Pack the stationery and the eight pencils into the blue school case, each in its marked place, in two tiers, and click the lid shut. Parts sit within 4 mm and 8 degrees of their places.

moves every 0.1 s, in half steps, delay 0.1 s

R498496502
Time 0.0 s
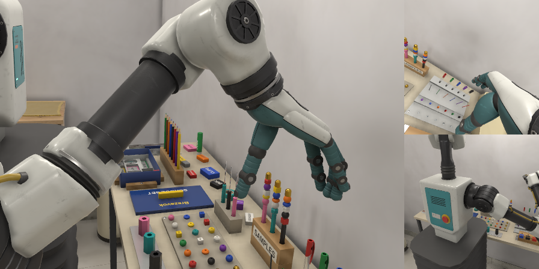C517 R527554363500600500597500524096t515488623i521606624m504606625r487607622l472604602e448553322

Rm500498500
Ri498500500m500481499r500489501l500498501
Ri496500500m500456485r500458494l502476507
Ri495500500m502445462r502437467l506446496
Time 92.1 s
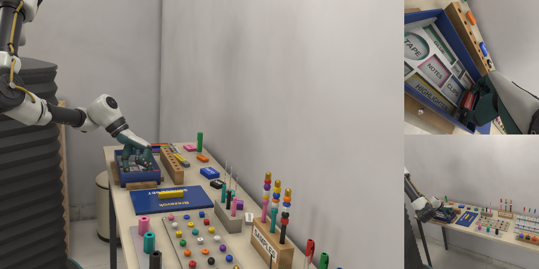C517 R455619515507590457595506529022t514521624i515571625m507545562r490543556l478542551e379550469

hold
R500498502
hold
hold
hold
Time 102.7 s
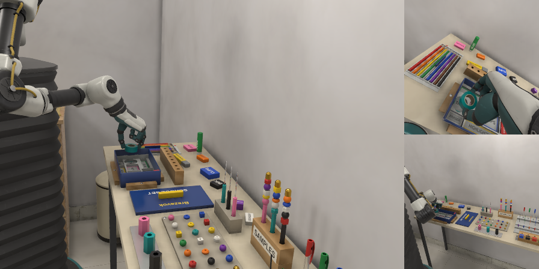C517 R444607550488598513595507530023t515522624i515573625m506545563r490543556l478541551e379552471

R499518504
R497538507
R495546509
R495542507
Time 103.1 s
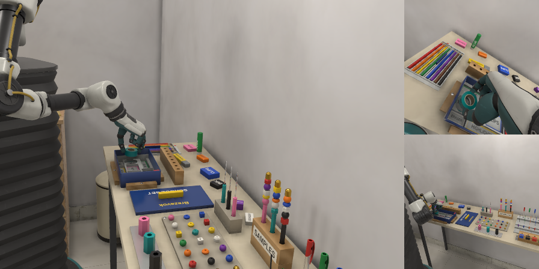C517 R443612551488598513595507530023t515522624i515573625m506545563r490543556l478541551e376554474

R501530506
R503518504
hold
R500500502
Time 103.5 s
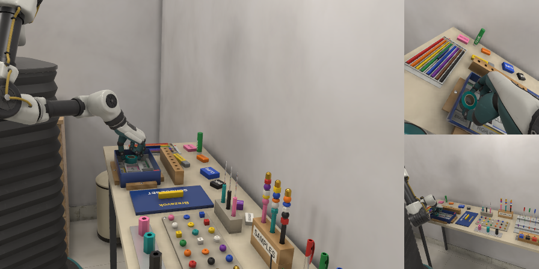C517 R443618551488598513595507530023t515522624i515573625m506545563r490543556l478541551e372558478

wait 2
Rt500506499i501494499
Rt501500500i500499500
Rt500498500i500502500
Rt500496500i500504500
Rt500496500i500504500
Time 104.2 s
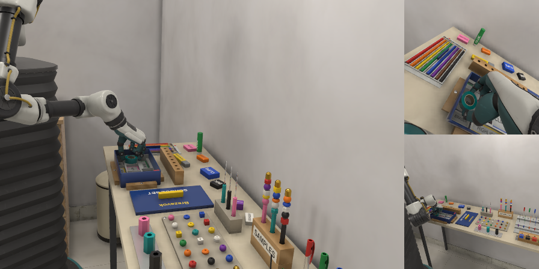C517 R444618551488598513595507530026t515520624i515575625m506545563r490543556l478541551e372558478

Rm500500501
Rm500499505r500499502l501498503
Rm500498507r500498506l501498505
R500492502m500498508r500499504l500499504
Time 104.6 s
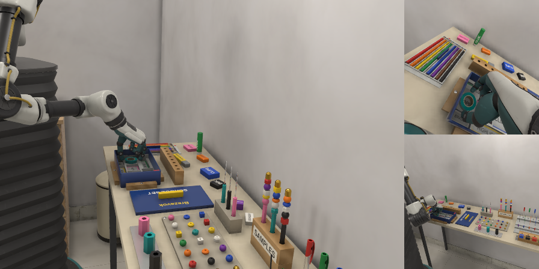C517 R444618551488598513595507530030t515516624i515578625m506544566r490542557l479540552e372558478

R500478500m500500506r500497504l500500502
R500460500r500498504l500500502
R500444500m500500502
R500440500m500500501
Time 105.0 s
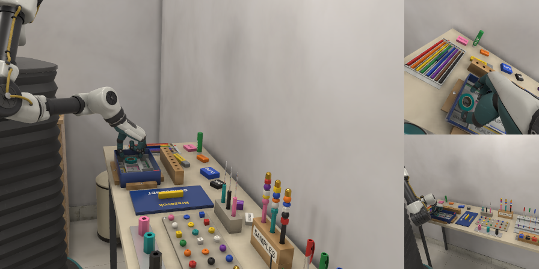C517 R444615551488598513595507530030t515516624i515578625m506544573r490539562l478540556e374556476

R500448500m500500501r500501502l500500502
R500466502
hold
R499494504l501500501
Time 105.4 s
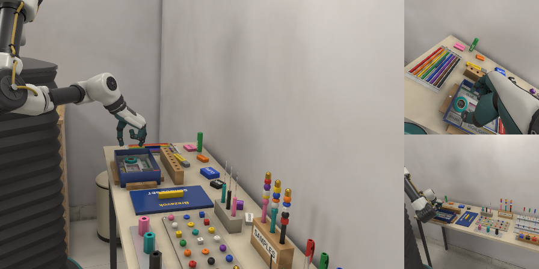C517 R444604550488598513595507530030t515516624i515578625m506544574r490540566l478539558e381551470

hold
hold
R514500489495498497500t500505500i500495500
R532500476491498494500
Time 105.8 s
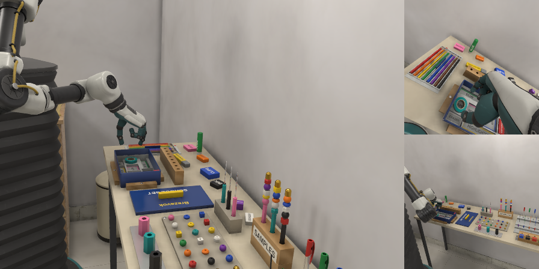C517 R444604550489599512595507530029t515517624i515577625m506544574r490540566l479539559e382550469

R554500458486498488500t500501500i500499500
R569500445481498485500t501505499i501495499m500500499r500500499
R584500434477498484500t500499500i500499500m500500501r500500501
R591500431476500482500t500504499i500495499m500500499r500500499
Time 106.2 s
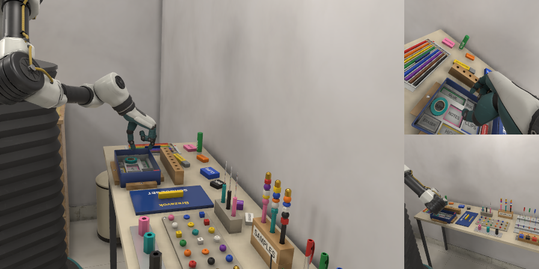C517 R458605538498600500595502531022t515521624i515572625m506544574r490540566l479539559e399536462

R595502426476504482500t500507499i500492499m500500497r500500498l500500498
R594504424478506481500t500511498i501489498r500500497
R595504426480510481500t500498501i500503501m500500502r500500501l500500501
R597506426482514481500m500500502
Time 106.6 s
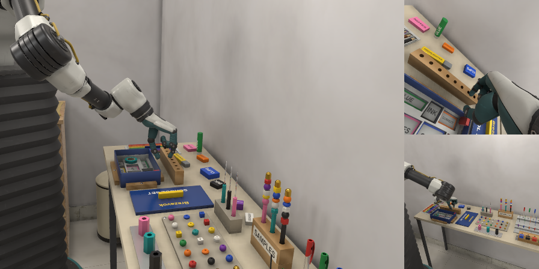C517 R476606524509599486596496529010t515529623i516564624m506543571r490540564l479539557e410525460

R597506426484520480500m500500502
R597508426487524482500m500500501
R597510428491524485500
R599512428493524485500
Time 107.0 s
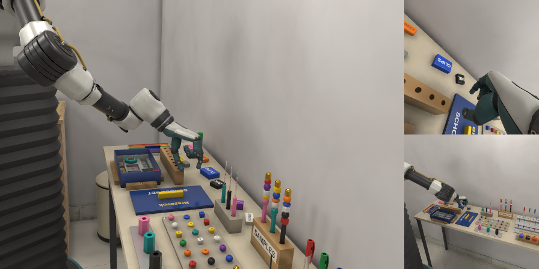C517 R496608508518595475598486516021t515522625i515572626m506543574r490540566l479539560e412528464

R599512428494524487500
R597512428496524489500
R588510436498522490500
R579508441499520492500
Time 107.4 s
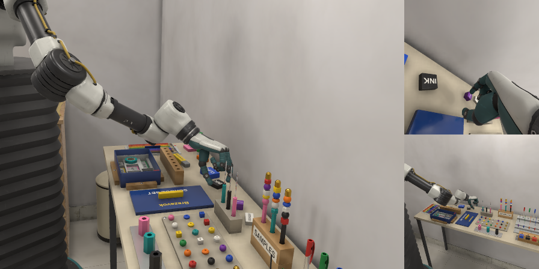C517 R519610491521593468597478498022t515521625i515572626m506543574r490540566l479539560e416541476

R561506457499516494500
R542504472499510494500
R518500489
hold
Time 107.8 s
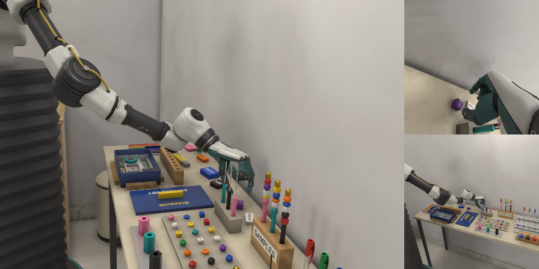C517 R529612484521592466596475491022t515521625i515572626m506543574r490540566l479539560e420545485

hold
hold
hold
hold
hold
